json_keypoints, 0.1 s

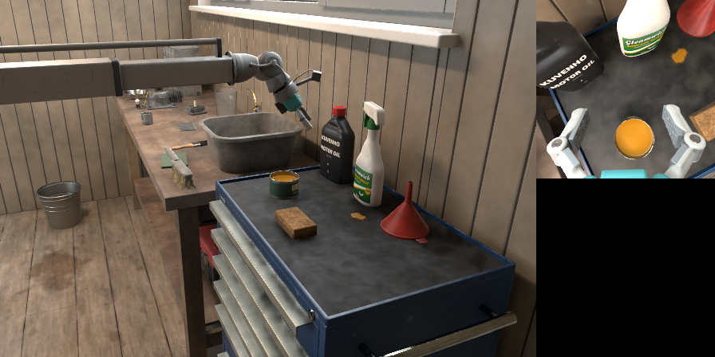R 78 1087 204, 25 55 -80, 90 -44 -2, 70. Camera 1136 520 541, -85 36 -38, 39 92 0
{"arm": {"points": [47.7, 1021.1, 300.2, 37.4, 1106.3, 205.1, 118.3, 1067.2, 203.7]}}

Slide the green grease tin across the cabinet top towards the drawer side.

{"arm": {"points": [47.2, 1020.1, 272.0, 37.3, 1106.4, 177.9, 118.2, 1067.4, 176.4]}}
